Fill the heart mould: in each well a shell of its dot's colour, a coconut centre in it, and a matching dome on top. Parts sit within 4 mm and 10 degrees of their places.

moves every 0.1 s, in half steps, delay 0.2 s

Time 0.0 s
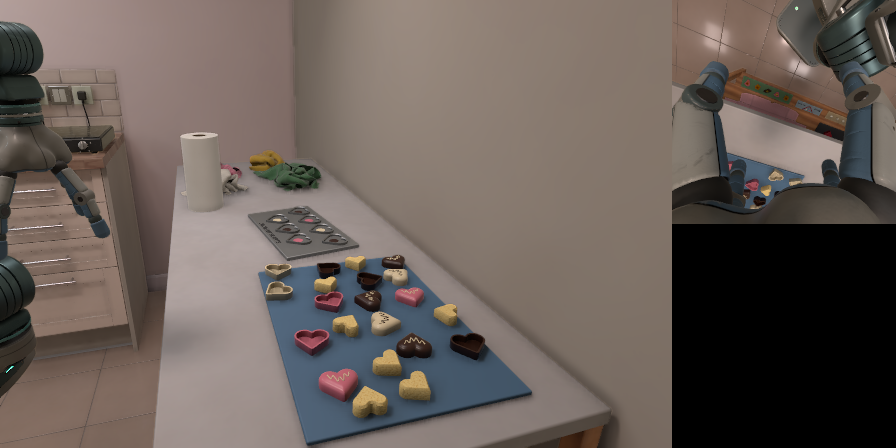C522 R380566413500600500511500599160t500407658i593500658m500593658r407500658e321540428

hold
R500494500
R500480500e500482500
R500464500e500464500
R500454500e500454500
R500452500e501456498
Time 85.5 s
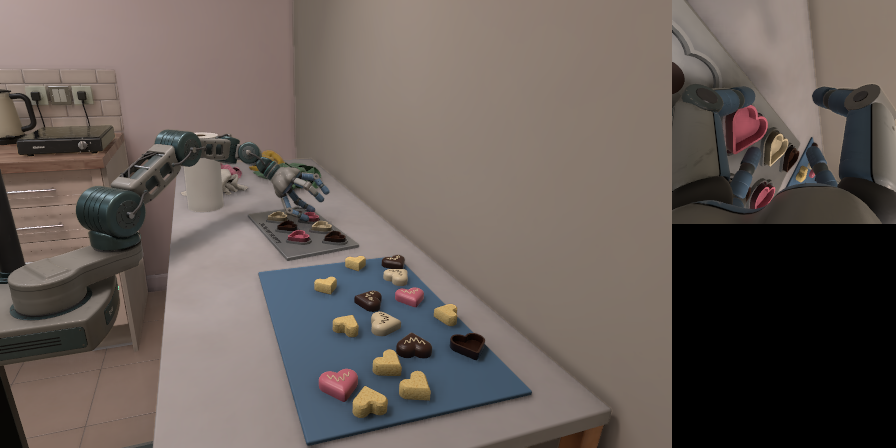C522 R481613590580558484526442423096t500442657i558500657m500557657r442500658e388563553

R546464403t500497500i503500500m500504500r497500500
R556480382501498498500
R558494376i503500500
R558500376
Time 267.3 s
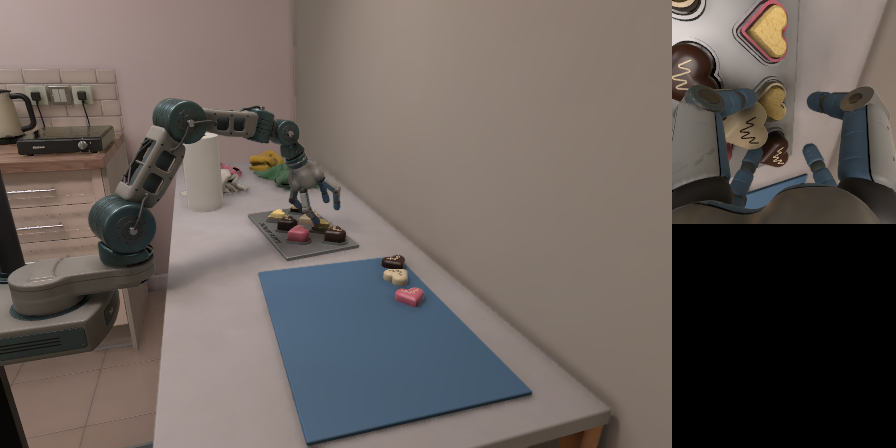C522 R487610565539590520588469464086t500444657i550500657m500550657r445500658e407538507

R532506530i501500500m500501500r506502499
R531508526r506502500
R526510522t500503500r505502500
R520512517r506502500
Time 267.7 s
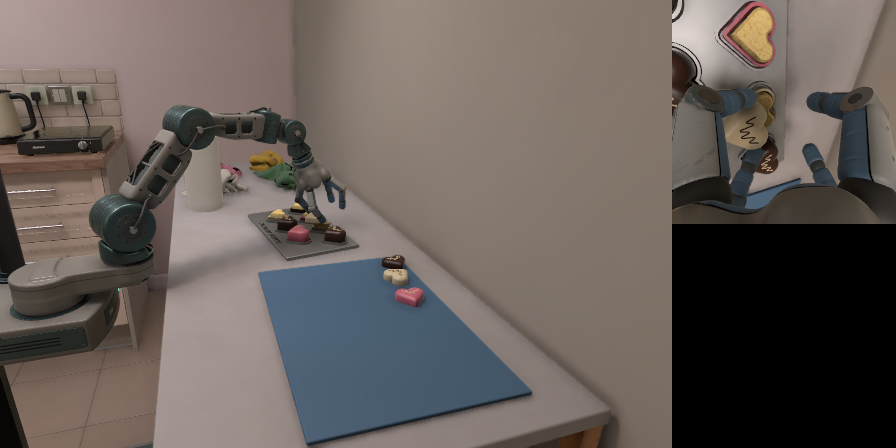C522 R492610570539590519589469465086t500444657i549500657m500549657r445500657e411543512

R511514509t500504500r507502499
R503514503i499500500m500499500r508502499
R501516498r507502499
R500514500r507502499
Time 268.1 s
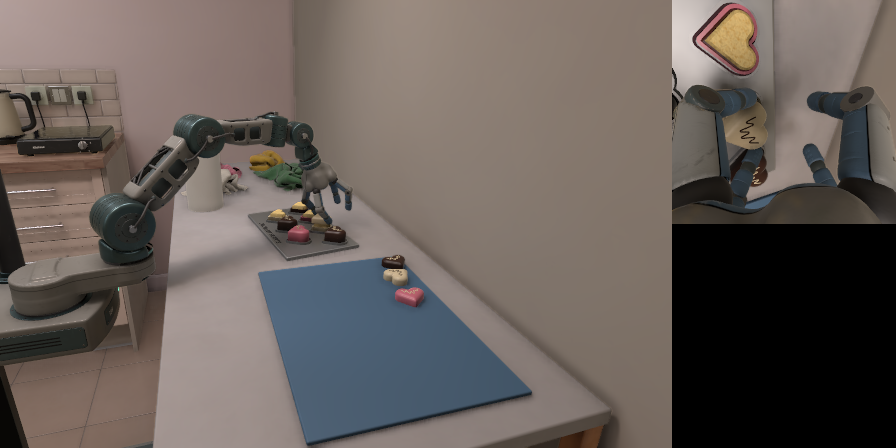C522 R496612573539590519589469466087t500444658i550500657m500550657r445500658e415548516

Rr507502499
R500500500500498500500r507502499
Rr506502499
Rr506502499
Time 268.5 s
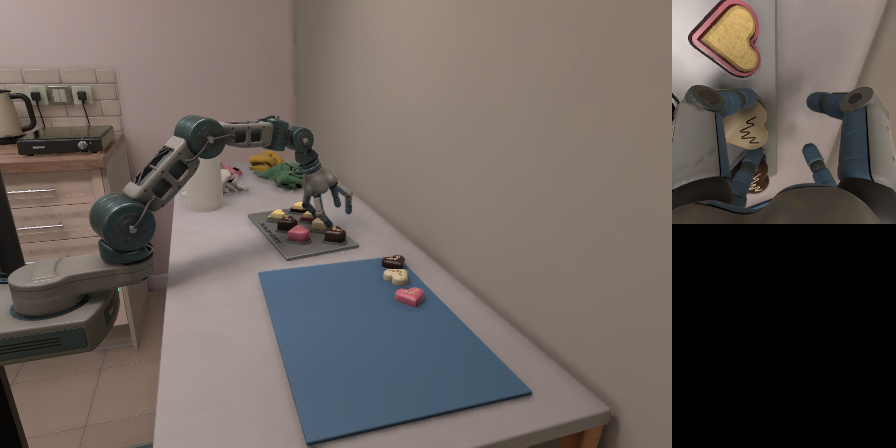C522 R496616573539590519588469465086t500444658i549500657m500549657r445500657e415548516

R500500500t500503500r505501500
R500500500t500501500r502500500
R503500500502500501500t500499500i501500500m500501500r499500500
Rt500497500i504500500m500504500r497500500
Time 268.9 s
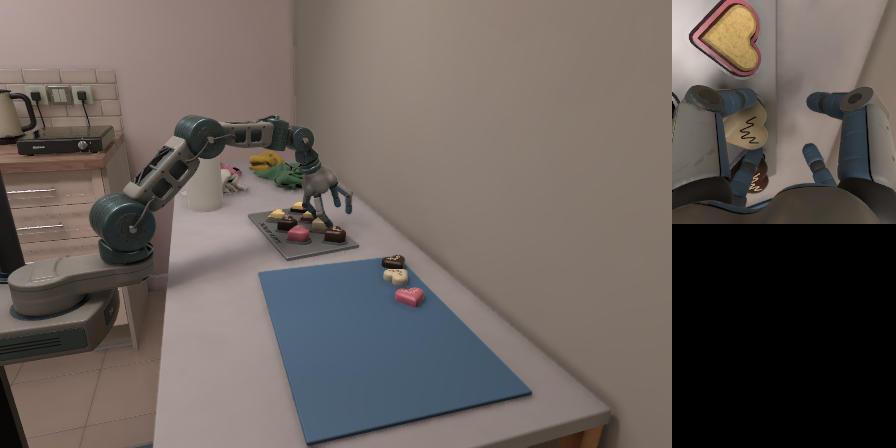C522 R496615573539590519589469466086t500444658i549500657m500549657r445500657e415548516

Rt500495500i506500500m500506500r495500500
Rt500491500i512500500m500512500r492500500
Rt500494500r494500500
Rt500499500r497500500
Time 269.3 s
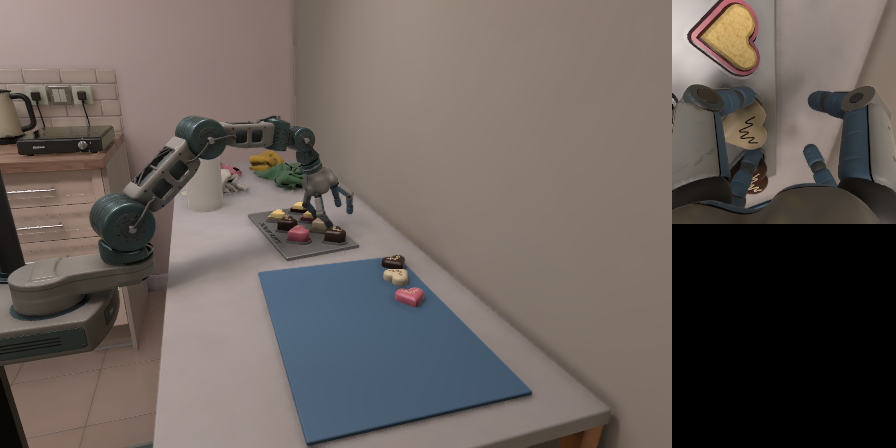C522 R496615573538590520589470466092t500441658i552500657m500552657r442500657e415549516

hold
Ri502500501
R501488498m500501501
R503468497500502500500
R511452478501504498500
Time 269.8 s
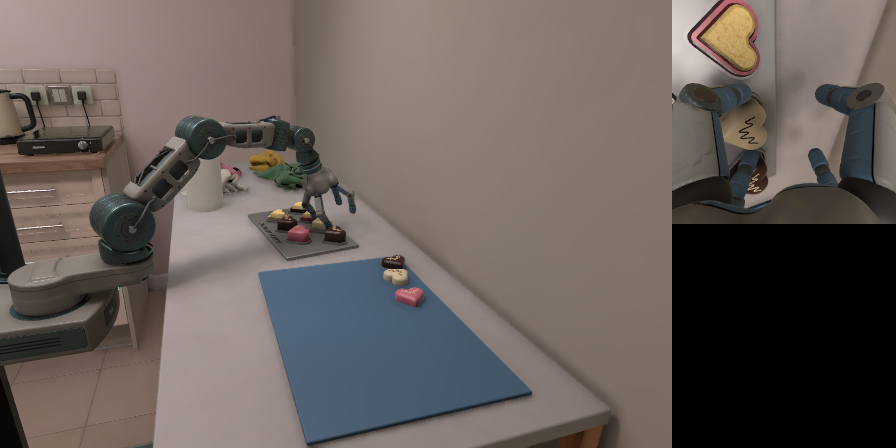C522 R496615573538590520589469466106t500437658i562500657m500562657r437500658e415549516

R527450450501510496500
R547460417501516496500t500504500i496500500m500496500r505500500
R558476397501518496500
R562490387502520494500t500504500i496500500m500496500r505500500
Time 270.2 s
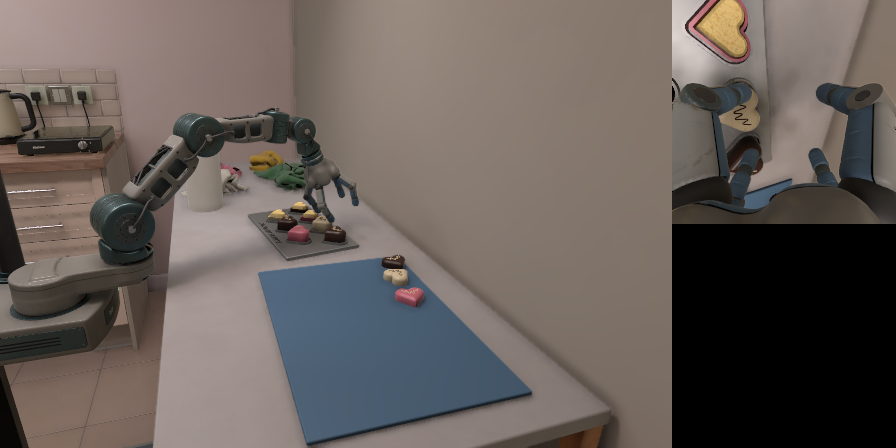C522 R499607568540590519587468463107t500437658i563500658m500563658r437500658e415546513

R562496387502520494500r503500500
R562498387502522494500t500504499i493500499m500493499r507500499
R563500386501522493500t500502500i497500500m500497500r503500500
R563498386501522493500i500500499m500500499r499500500
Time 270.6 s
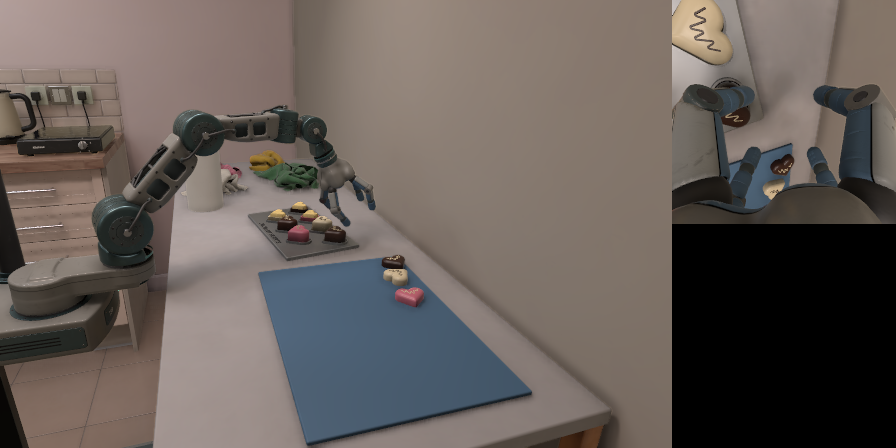C522 R512604546546588514580466451099t500441658i559500658m500559658r442500658e418544503

R560498386501520493500t500499500i502500500m500502500
R562500387501520493500m500502500
R562506387501522493500
R558514394500520494500
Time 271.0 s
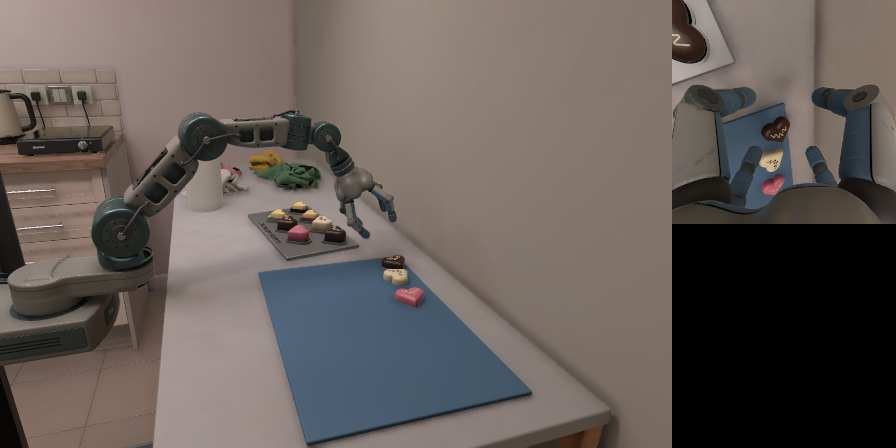C522 R523604525551586508571463440094t500443658i557500657m500556657r444500657e423544493

R552524405500518494500
R538532430500514494500
R523538457
R510530482500502497500
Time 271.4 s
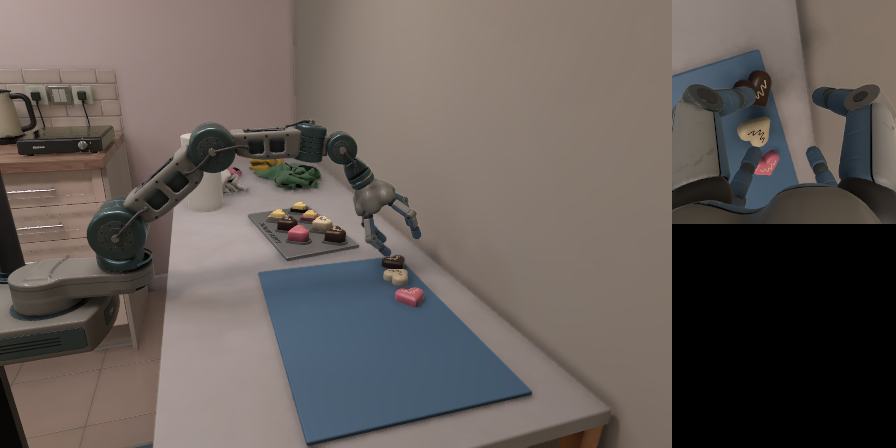C522 R537606500556583500559461430096t500442657i557500657m500557657r443500657e430549485

R502516494
hold
hold
hold
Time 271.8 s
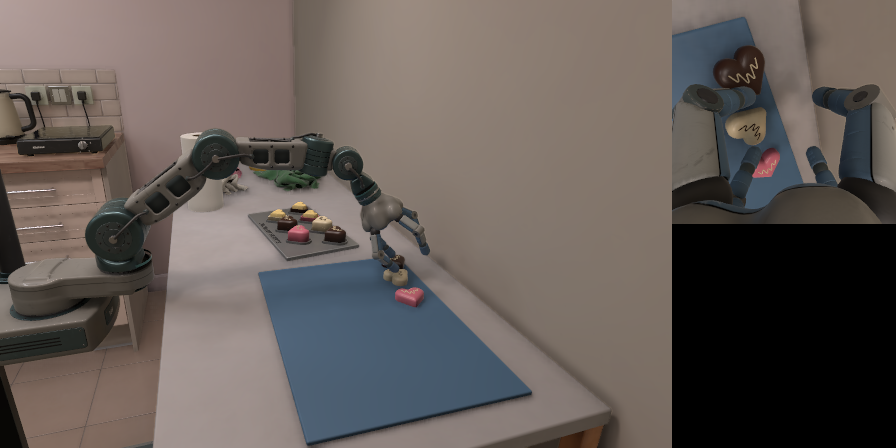C522 R540612493557582498556459427096t500442657i557500657m500557657r443500657e432551483

R505502488500502500500
R511508478
R515518470
R512528473
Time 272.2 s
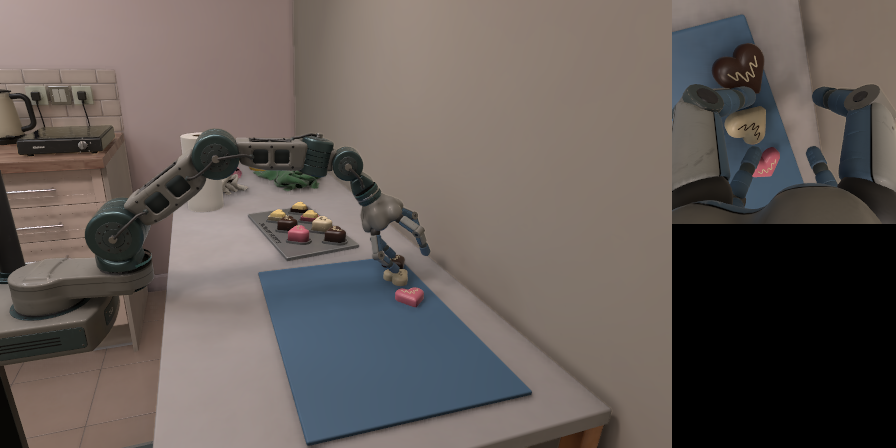C522 R541612492557582497555459427096t500442657i557500657m500557657r443500657e432552483

R506532484
R501526496
R500516500
R500506500
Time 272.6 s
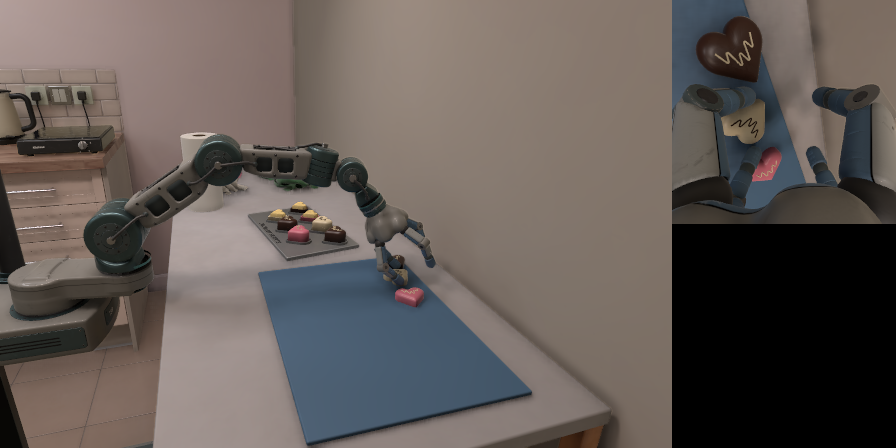C522 R543618488557582497555459427096t500442657i557500657m500557657r443500657e435554480

hold
Rt500501500i499500500m500499500r501500500
Rt500504500i494500500m500494500r506500500
hold
R500502500t500505499i493500499m500493499r507500499
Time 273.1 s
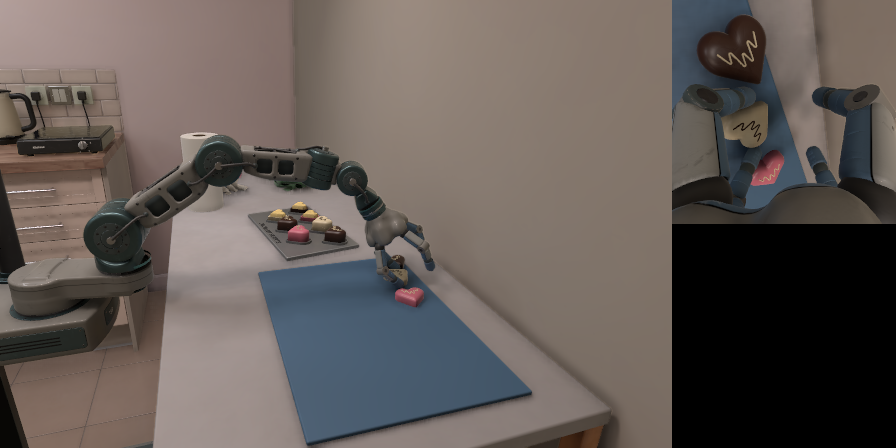C522 R543619488557582497555459427095t500443657i557500657m500557657r443500657e435554480

R500502500t500505499i493500499m500493499r507500499
R500502500t500501500i499500500m500499500r502500500
R500502500t500503500i495500500m500495500r506500500
R500502500
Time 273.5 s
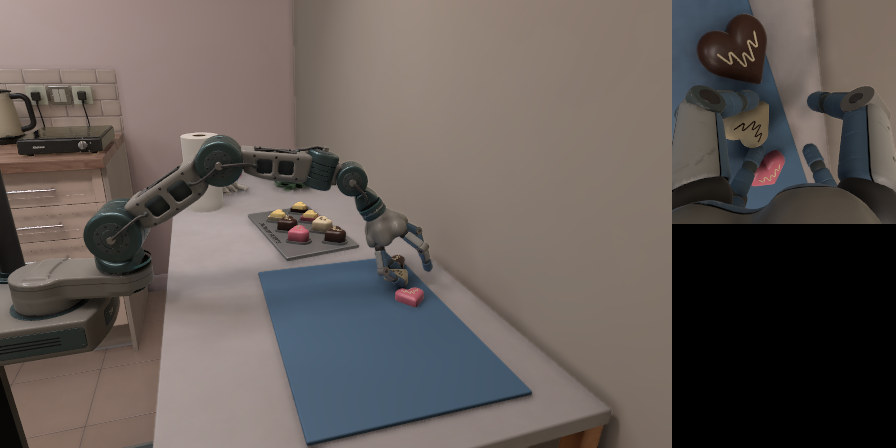C522 R543620488557582497555459427083t500448657i550500657m500550657r449500657e435555480

Rt500505500i495500500m500495500r507500500
R500502500r506500499
hold
Rt500503500i501500500m500501500r504500499
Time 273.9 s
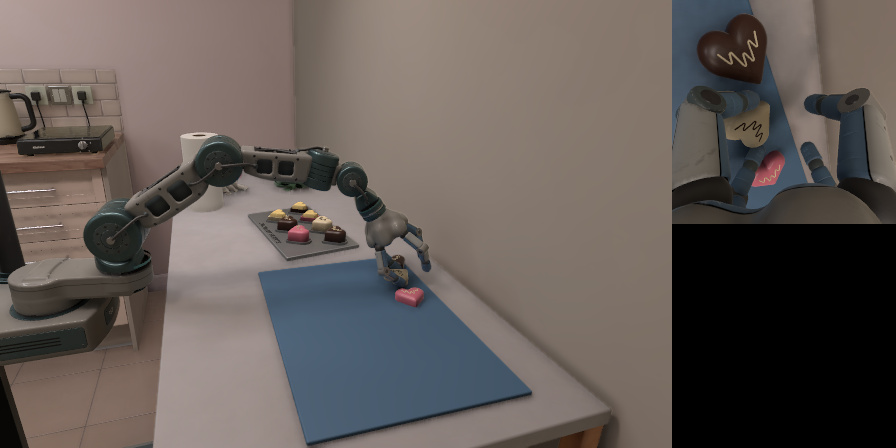C522 R543620488557582497555459427078t500448657i545500657m500545657r450500657e435555480

Rt500502500i502500500m500502500r503500500
Ri503500500m500503500r502500500
Rt500503500i499500500m500499500r505500500
Rt500504500r507500499
R500490500
R500470500
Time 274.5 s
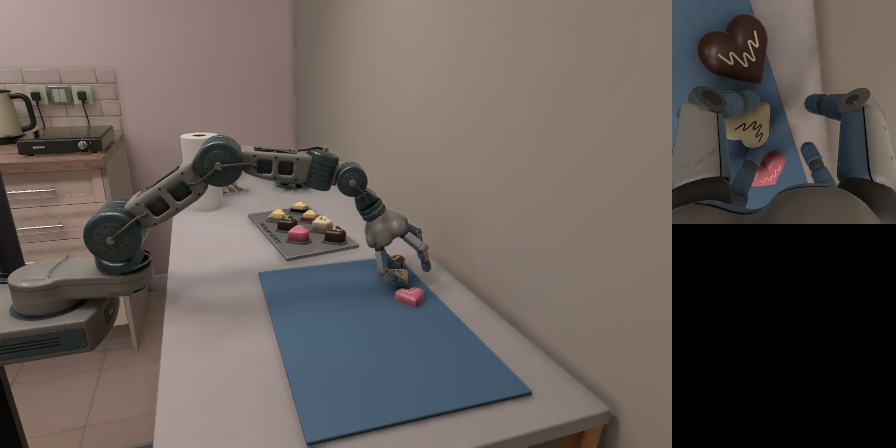C522 R542620488557582497555459427078t500449657i546500657m500545657r450500657e435555480

R489448504500490500500t500504499
R468436513500474500500
R446442517500458500500e454438453
R431462523500444500500
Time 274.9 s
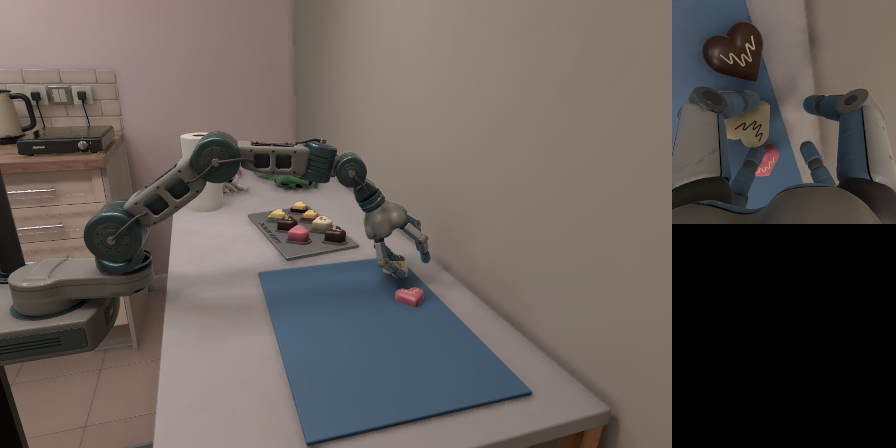C522 R541613489557582500559459430076t500449657i544500657m500544657r450500657e433552480

R421484525502436501500
R417496527502434501500
R420500526502438501500
R427502525500442503500
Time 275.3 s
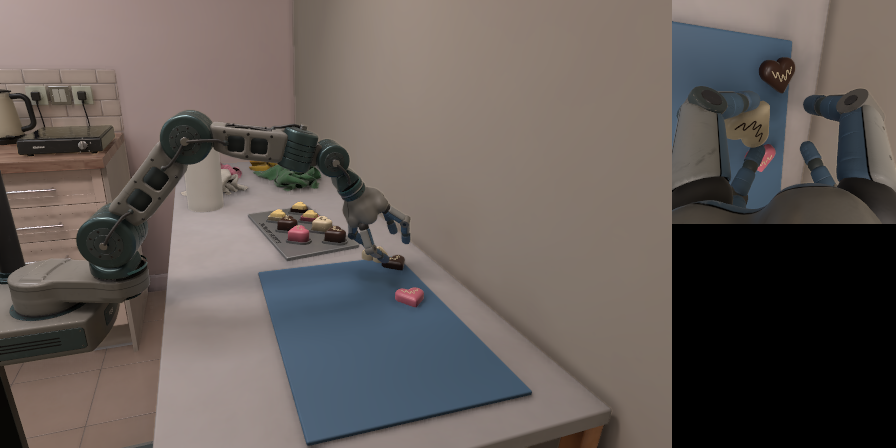C522 R526606494553582522581459458076t500449657i544500657m500544657r450500657e423540469

R442508519500452503500
R457516513502466501500
R472516508503480503500
hold
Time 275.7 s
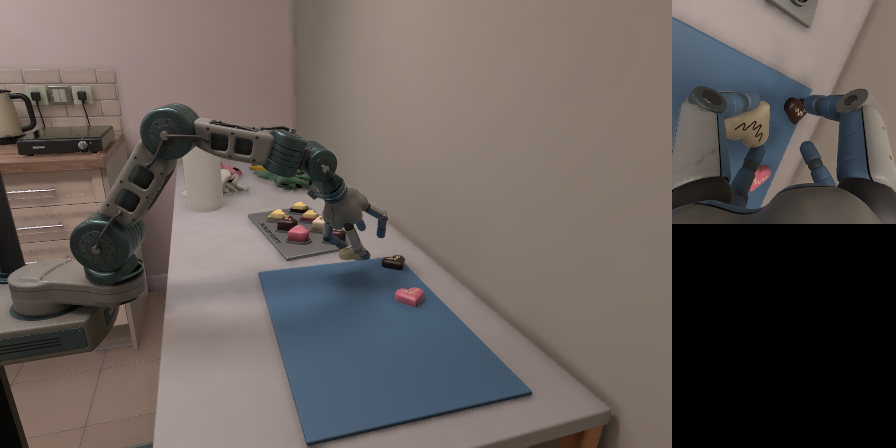C522 R512607499542582539591459490076t500449657i544500657m500544657r450500657e418536462

hold
hold
hold
hold
R500512500
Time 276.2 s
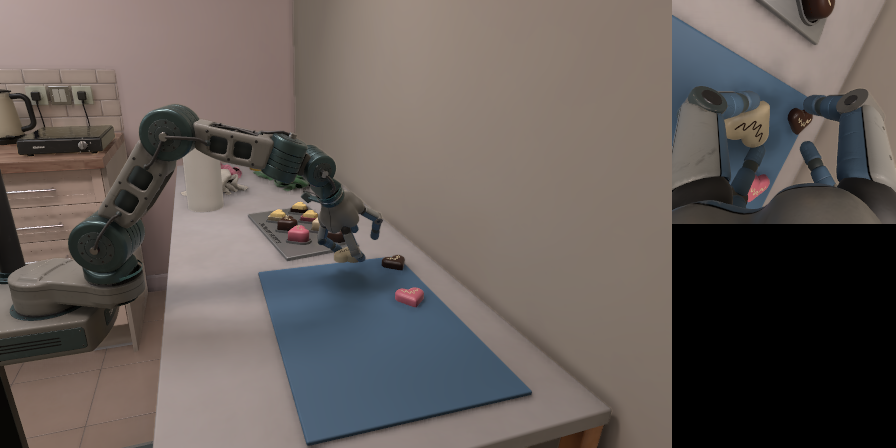C522 R510608500538582542591460495076t500449657i544500657m500544657r450500657e418537460

R498524499498498499500
R500534500
R500538500
R500534500
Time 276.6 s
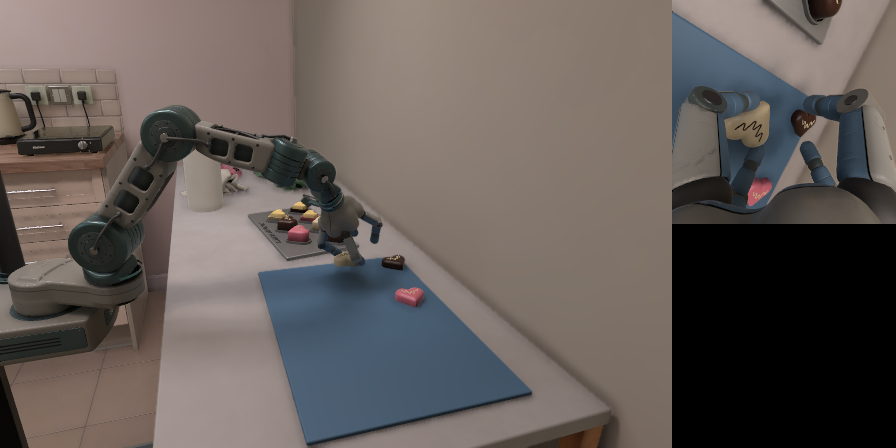C522 R510612500538582542591459496076t500449657i544500657m500544657r450500657e419537460

R500526500
R498520499
R500514500
R500508500
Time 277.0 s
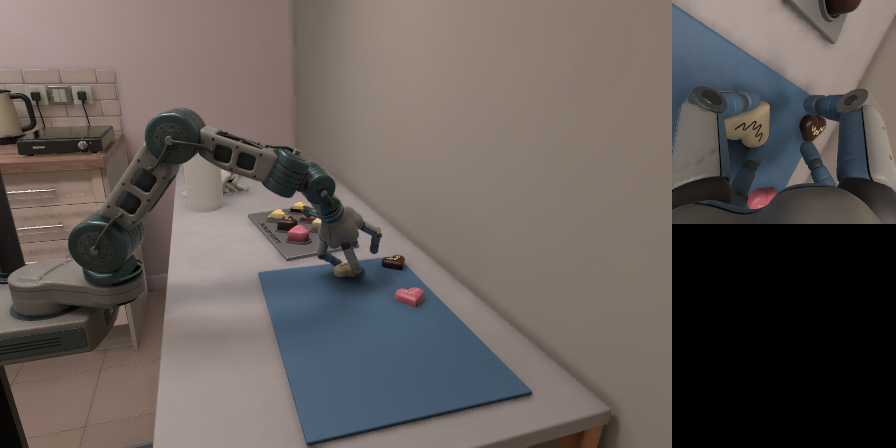C522 R510618500538582542591459496076t500449657i544500657m500544657r450500657e420538460

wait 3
Rr506500499
R500500503t500501500i503500500m500503500r503500500
R500498503t500497500i509500500m500509500r497500500
R500496503t500494500i512500500m500513500r493500500
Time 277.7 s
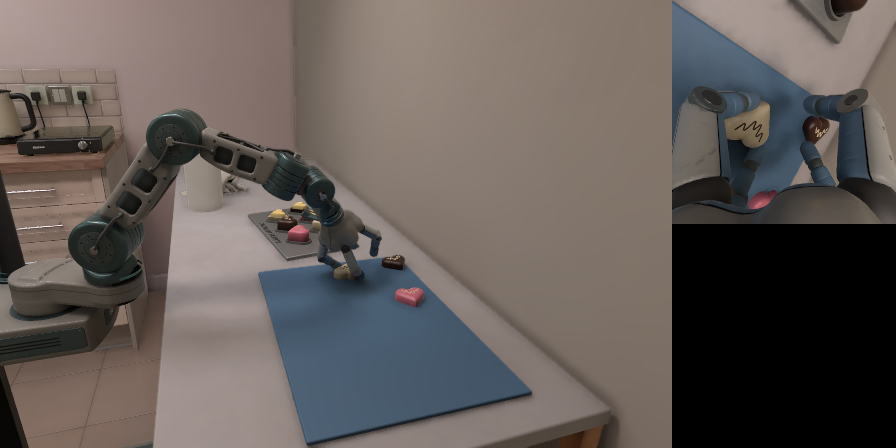C522 R510620500538582542591459496076t500449657i544500657m500544657r450500657e421539460

R502496501i510500501r493500500
Rt500496500r494500500
R500498500i503500500r497500500
Rr499500500
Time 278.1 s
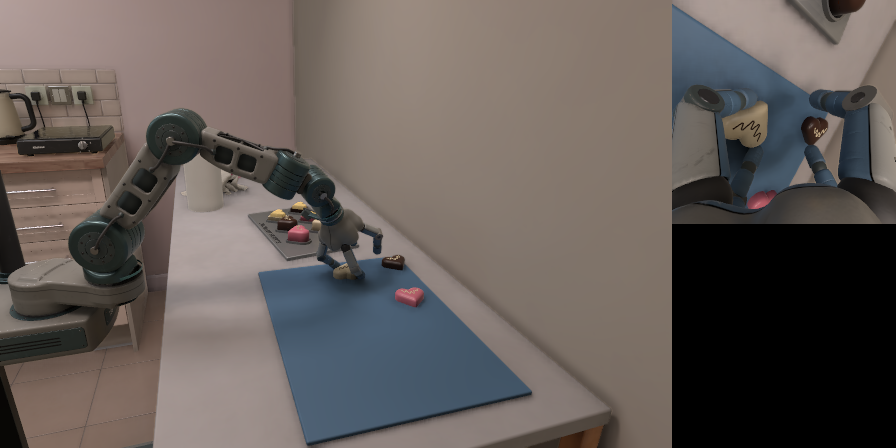C522 R510619500538582542591459496092t500444657i555500657m500555657r445500658e421539461

hold
hold
R501478498500502500500
R501458498500506500500
R503448500499524502500
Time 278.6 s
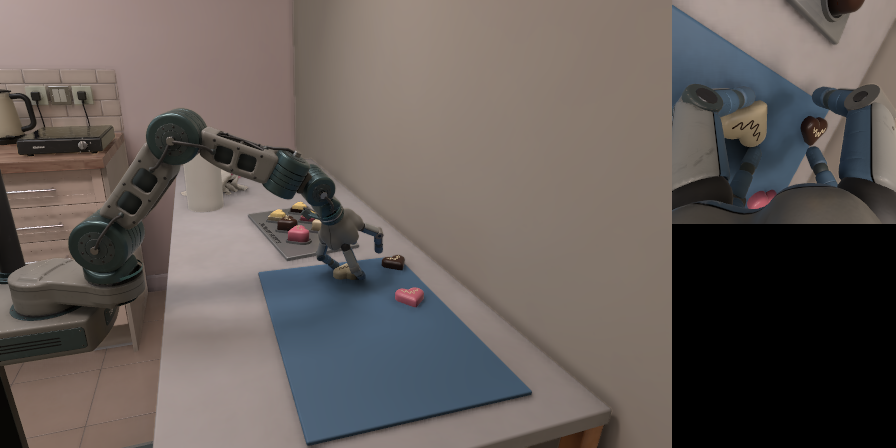C522 R510619500538582542591459496096t500442657i557500657m500557657r442500658e421539461

R504454498497544503500
R506466500496558505500
R505478494498564506500
R505488491496566507500
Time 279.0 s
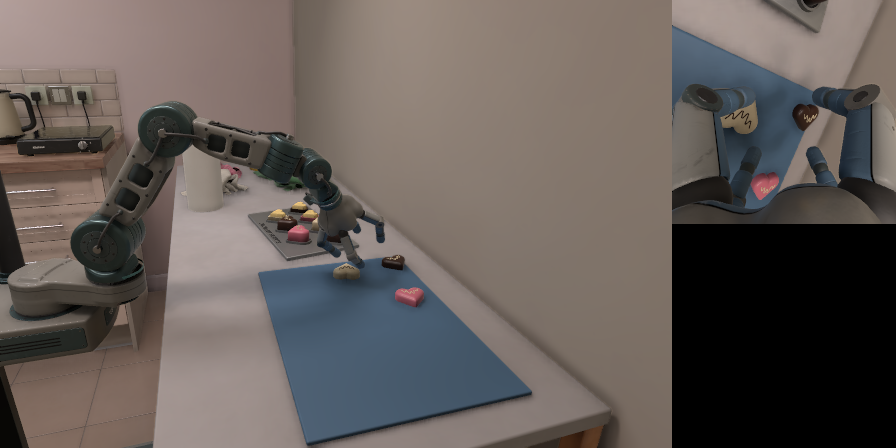C522 R511611499542583537591460486096t500442657i557500657m500557657r442500658e416535464

R505494491496568507500
R504498493498568506500
R502502491498568506500
R499504489498568506500
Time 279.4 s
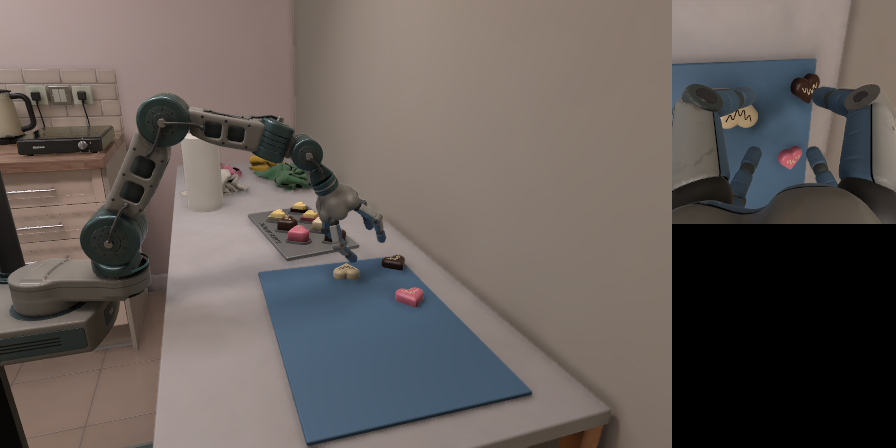C522 R512607497550585515577463448096t500442657i557500657m500557657r442500658e411532474

R498504490498568506500
R496506489499568504500
R495510488500568506500
R493516489500562506500
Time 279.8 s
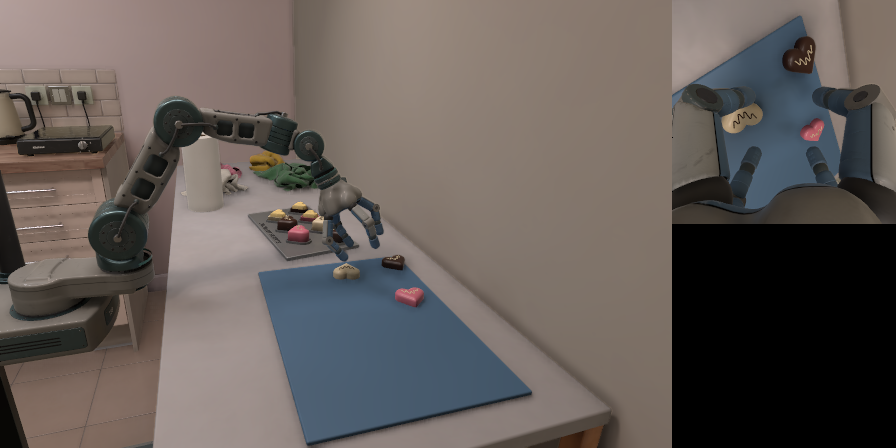C522 R512607494546588487541466415096t500442657i557500657m500557657r442500658e414536486

R494520495502554504500
R494526495500540503500
R495526496499526502500
R497518497499514502500
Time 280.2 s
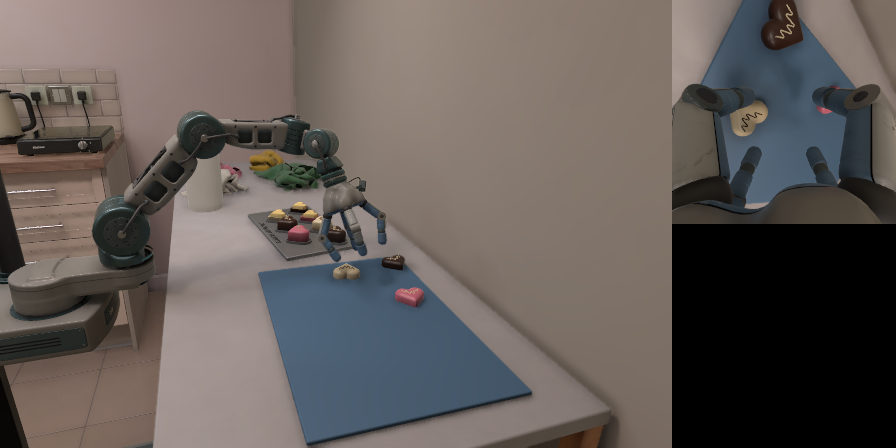C522 R511609492534590471501469405096t500442657i557500657m500557657r442500658e422545497

hold
R498502499500500500500
hold
hold
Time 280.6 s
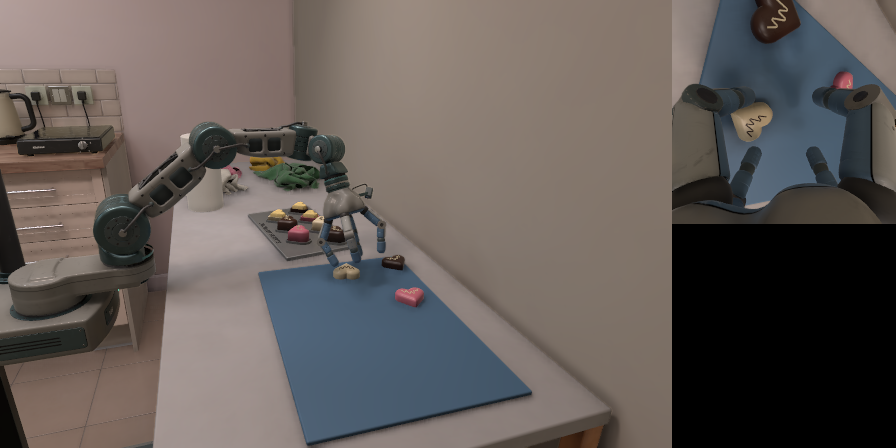C522 R510613491529590467490469406096t500442657i557500657m500557657r442500658e426550501

hold
R494506495
R488512490500498500500
R488522490
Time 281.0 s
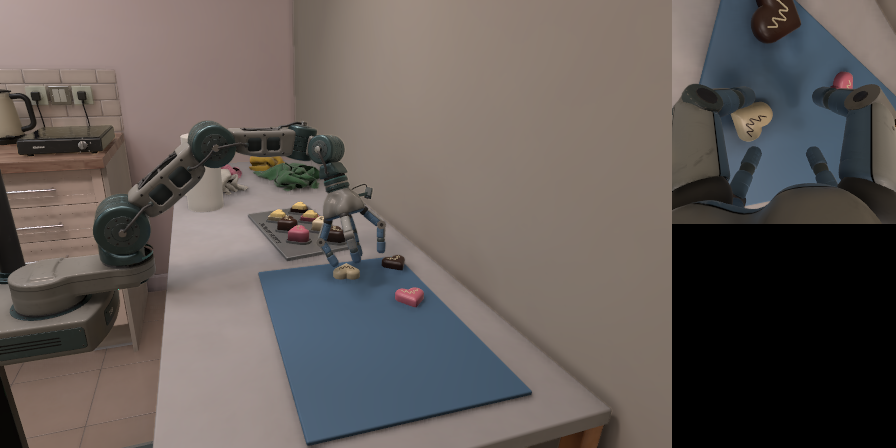C522 R510613491529590467490469406096t500442657i557500657m500557657r442500658e426550500

R491530492
R496532499
R497524500
hold
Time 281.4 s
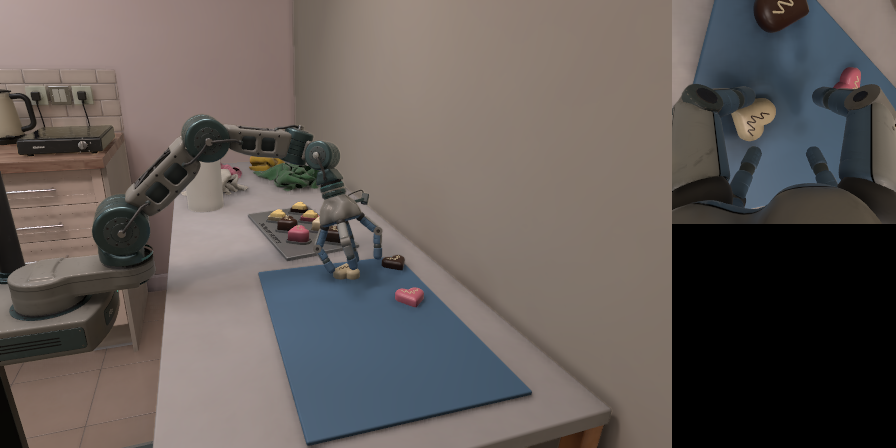C522 R508618489529590467491469406096t500442657i557500657m500557657r442500658e423546497

hold
hold
Rt500501500i499500500m500499500r501500500
R501502498t500504500i494500500m500494500r506500500
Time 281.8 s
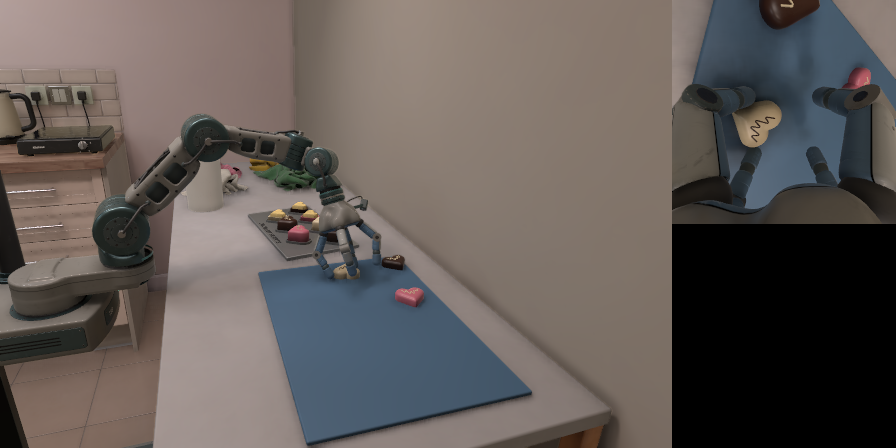C522 R507621490529590468491469405096t500442657i557500657m500557657r442500658e423545497

Rt500505500i493500500m500493500r507500500
Rt500505500i493500500m500493500r507500500
R500502500t500505500i493500499m500493500r507500499
Rt500505500i494500499m500494500r506500499
Rt500506499i495500499m500495499r506500499
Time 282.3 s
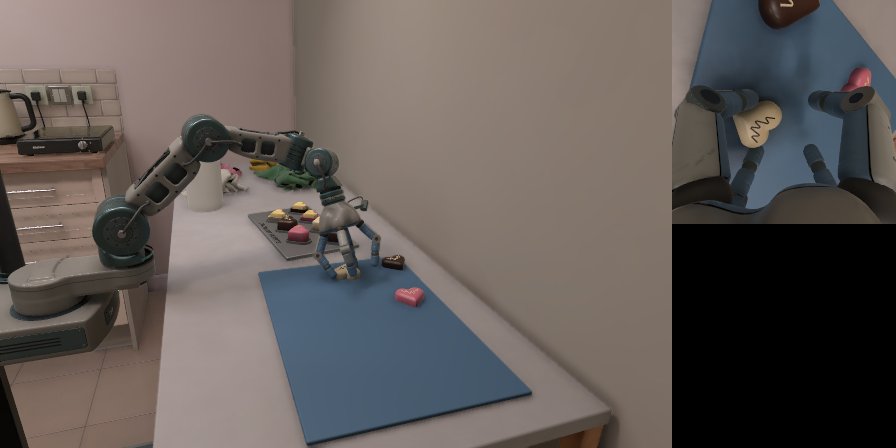C522 R508621489529590468491469405085t500447657i551500657m500550657r448500658e423546497

R500502500i496500499m500496499r507500499
Ri497500500
Rt500504500i499500500m500499500r505500499
Rt500501500i505500501m500504501r501500500
Rm500505501
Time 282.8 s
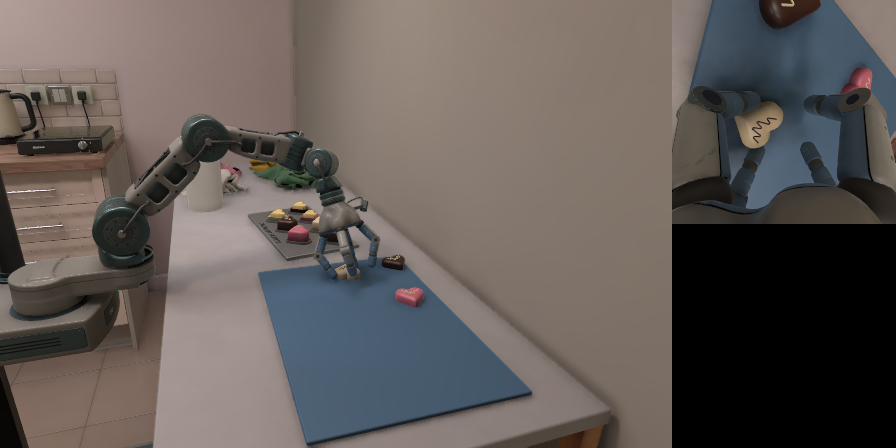C522 R507621489529590468491469405076t500449657i544500656m500544656r450500657e423546497

Rr501500500
Rt500502500i499500500m500499500r504500500
Rt500504500i495500500m500496500r507500500
Rm500495499r508500499
R500490500r507500499
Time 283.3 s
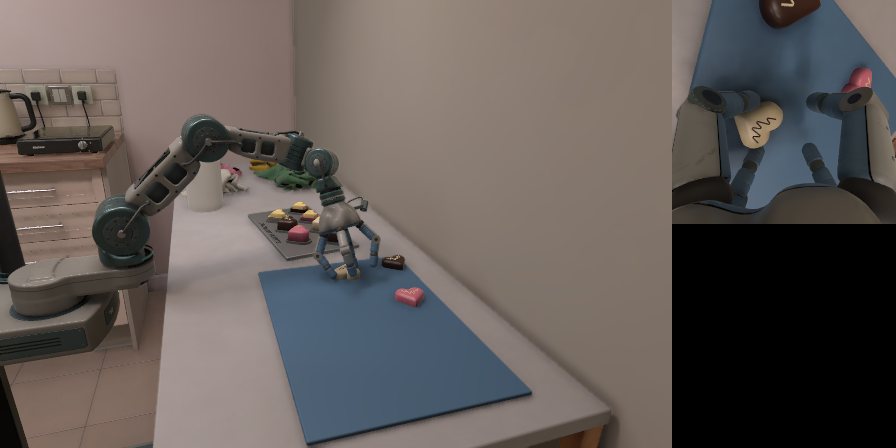C522 R507621489529590468491469405080t500449657i549500657m500548657r449500657e423546497

R499470502500498500500t500504500
R494448516498490499500
R485434537500478500500
R474440562500464500500
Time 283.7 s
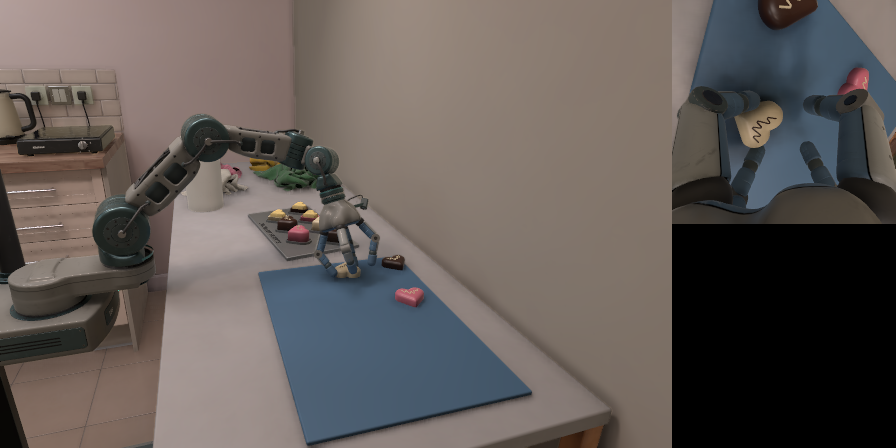C522 R507619489529590468491469405076t500449657i544500657m500544656r450500657e423545497

R467456579500452500500
R463474590500444500500
R460486594500442500500
R458494596500442500500
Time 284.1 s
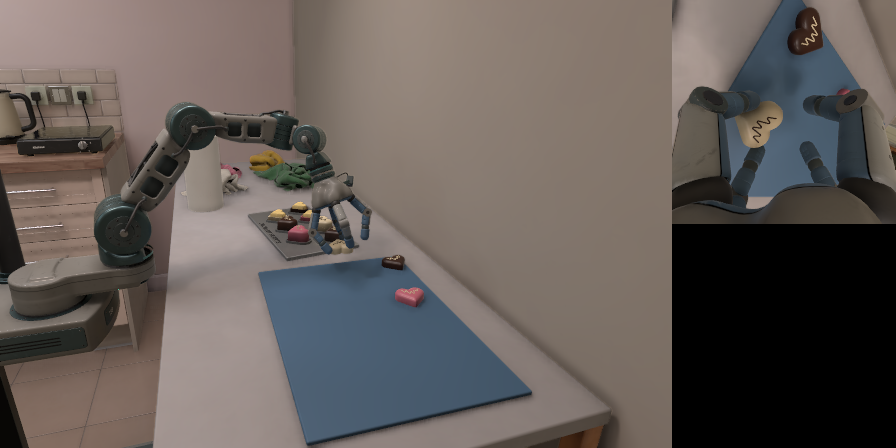C522 R503607501537590475514469406076t500449658i544500657m500543656r450500657e414538498

R458496596502442501500e466482487
R457498594500442503500e475486486
R456500592500444503500
R455500593502444501500
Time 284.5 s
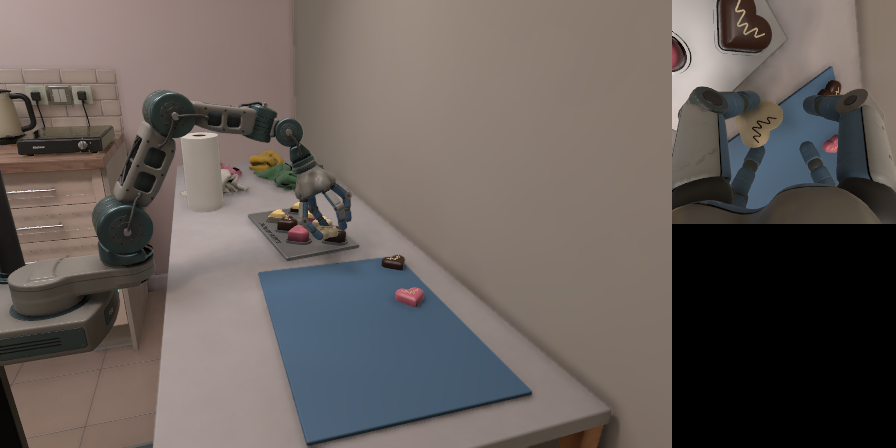C522 R495605522544590492551468420076t500449658i544500657m500543656r450500657e404532496

R453502596502442501500
R452500593502442501500
R451498592502444501500
R449500591502444501500
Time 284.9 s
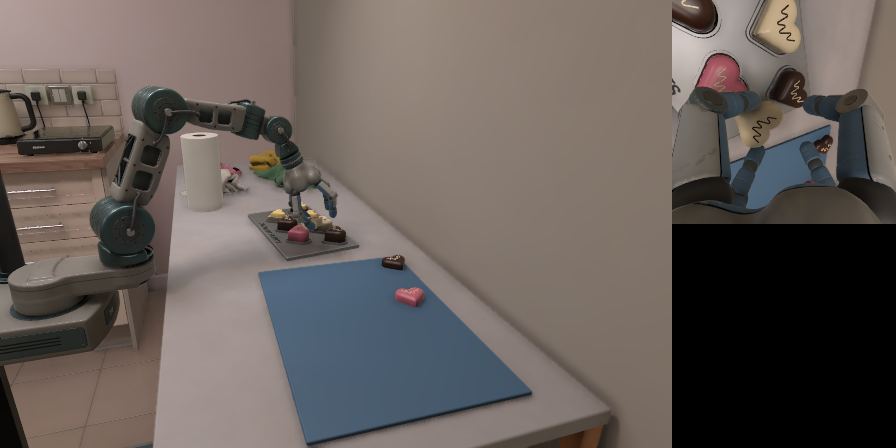C522 R485605542542590510579468448076t500449658i544500657m500543656r450500657e400530496

R449500591502442501500
R451500589502442501500
R448502589502444501500
R449504585502446501500
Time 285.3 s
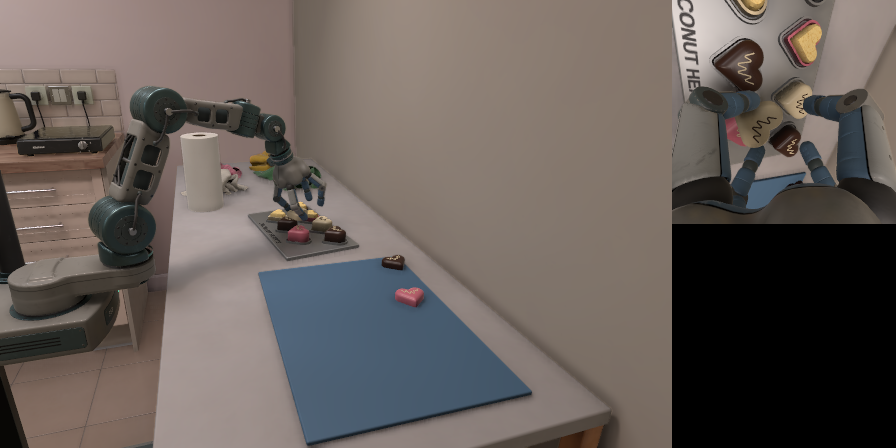C522 R474605562534590526594469484076t500449658i544500657m500543656r450500657e399531498

R454508576502450501500
R464516558502462501500
R475524539500474500500
R486522522501486498500
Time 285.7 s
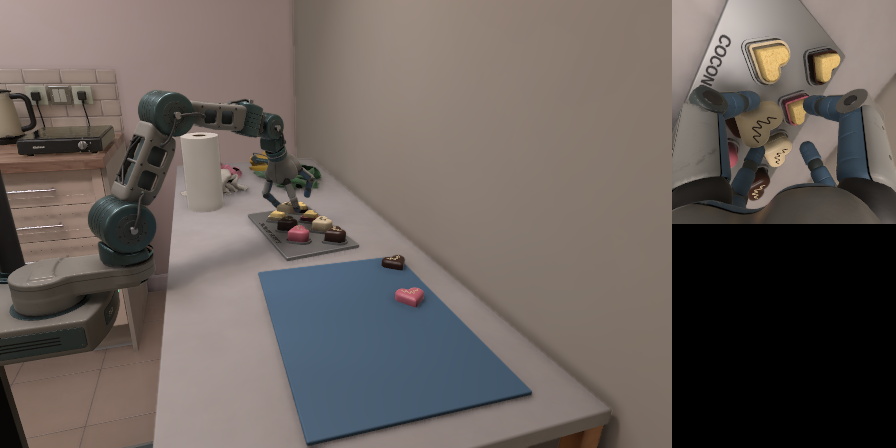C522 R463606580521590537593469521076t500449658i544500657m500543656r450500657e402534503

R496512507
hold
R500500497502500501500
hold
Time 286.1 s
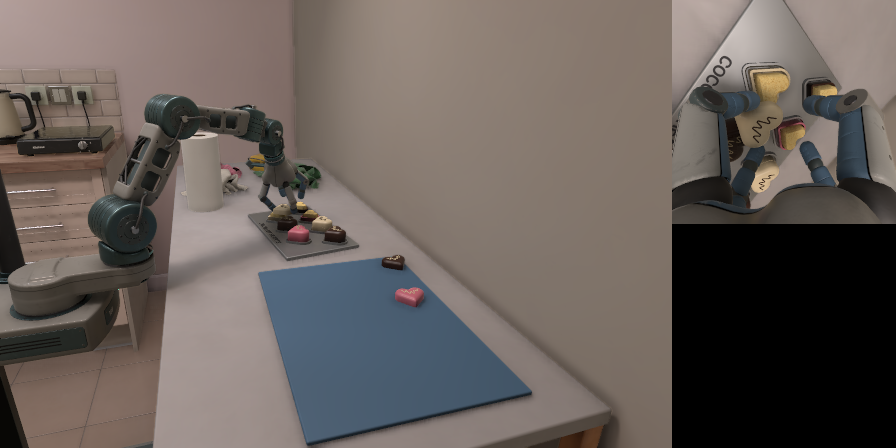C522 R460610586517590540589469532076t500449658i544500657m500543656r450500657e403535506

Rt500505499r506501499
R499500502
R494500513r506501499
R485502527498500499500r506501499
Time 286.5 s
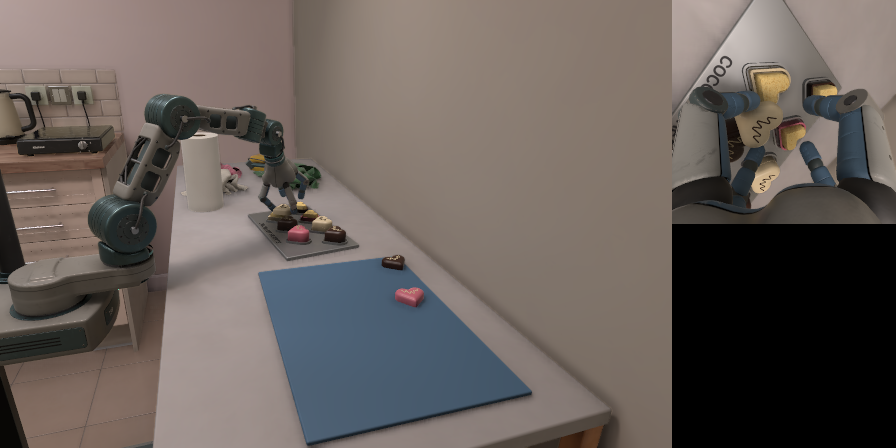C522 R460610586516590541589469532075t500449658i544500657m500543656r450500657e403535506

R480504536r506501499
R479506537r506502499
R483508533500502500500r507502499
R486510525r507502499
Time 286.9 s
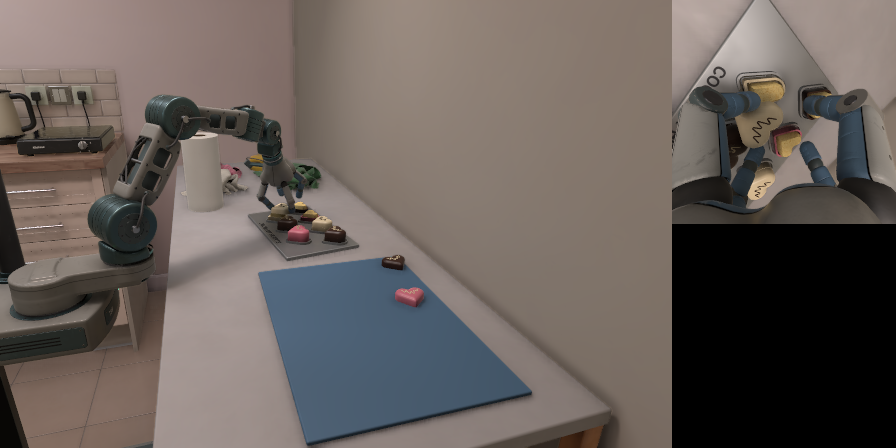C522 R457611590517590540589469533075t500450657i544500657m500543656r449500657e402536509

R491512516r507502499
R496514507r507502499
R499516502r507502499
R500516500r507502499
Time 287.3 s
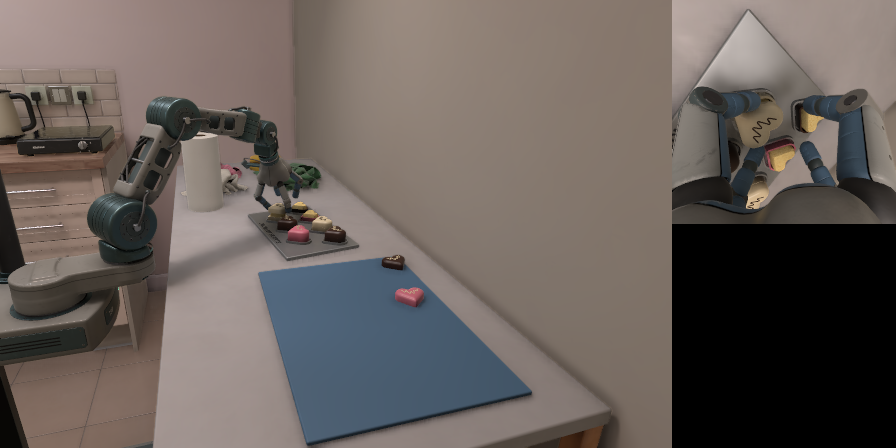C522 R454613596517590540590469532075t500450657i544500657m500543656r449500657e401537514

R501510498r507502499
R501504498r507502499
Rt500504499r507502499
Rr507502499
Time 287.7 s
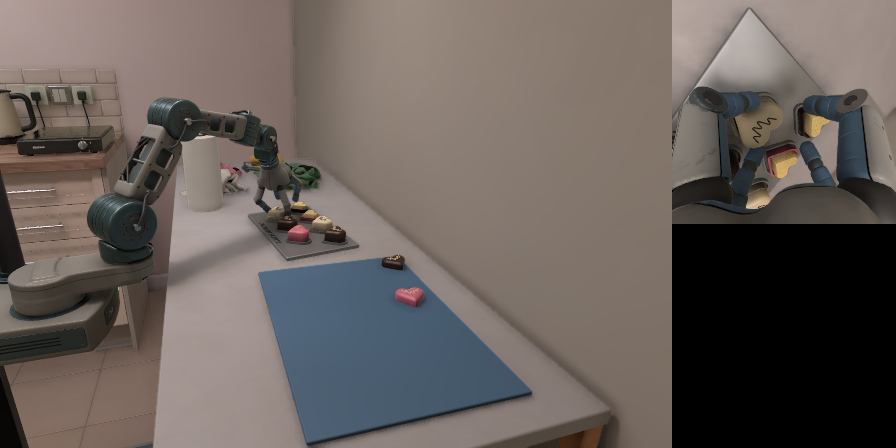C522 R454616596517590540590469532075t500450657i544500657m500543656r449500657e402538514

Rr507502499
Rt500502500r503501500
R500500503t500500501r499500500
Rt500498500i502500500m500502500r498500500
Rt500496500i505500500m500505500r496500500
Rt500492500i513500501m500512501r493500500
